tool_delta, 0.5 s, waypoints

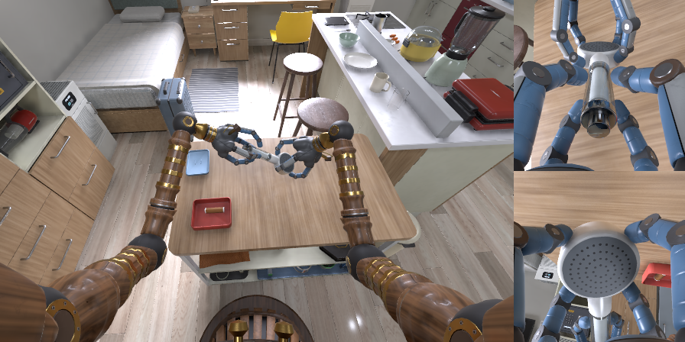R 122 744 606, -58 80 17, -61 -29 -74, 87, tips 0 -55 179, 55 -3 178, 2 52 177, -52 -1 178. L -10 657 594, 81 57 8, 32 -33 -89, 46, tips 0 33 179, 32 0 179, 0 -33 179, -32 0 179. Base. Head 2 53. Camera 860, 0 80 60, 100 0 0

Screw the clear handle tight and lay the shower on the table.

R500501500500500500486t499526492i462503486m500462483r539499483 L500499500500501390499t500500500i499500499m500501499r500500500 B500500500 E500499
